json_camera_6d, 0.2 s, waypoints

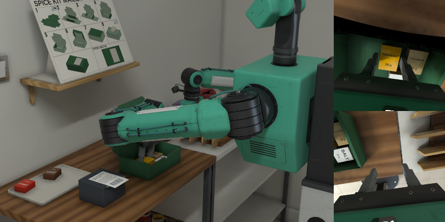R 100 65 2080, 0 95 31, 54 -26 80, 60. L -83 184 2002, -13 91 39, 53 -26 80, 51. Base. Camera 1652, 1 -95 -31
{"right": {"position": [0.100, 0.065, 2.080], "rotation": [-0.839, -0.173, 0.516, 0.544, -0.263, 0.797], "gripper": 0.060}, "left": {"position": [-0.083, 0.184, 2.002], "rotation": [-0.835, -0.313, 0.453, 0.534, -0.263, 0.804], "gripper": 0.051}, "base": [0.000, 0.000, 0.000]}

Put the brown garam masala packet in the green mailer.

{"right": {"position": [0.100, 0.065, 2.080], "rotation": [-0.839, -0.173, 0.516, 0.544, -0.264, 0.796], "gripper": 0.060}, "left": {"position": [-0.082, 0.140, 1.979], "rotation": [-0.837, -0.313, 0.449, 0.531, -0.263, 0.806], "gripper": 0.051}, "base": [0.000, 0.000, 0.000]}
